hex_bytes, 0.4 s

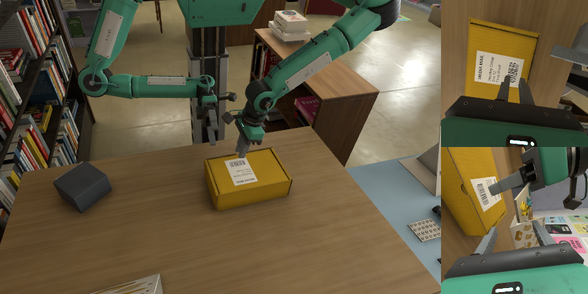R -8 584 699, 17 26 -95, 6 -97 -25, 75. L 81 623 664, -19 98 -5, -29 -1 96, 19. Base. Camera 750, 2 67 74, 100 -3 0

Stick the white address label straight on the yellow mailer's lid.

5AF93080190BA207742F74F583D4EF80380480B598800800800
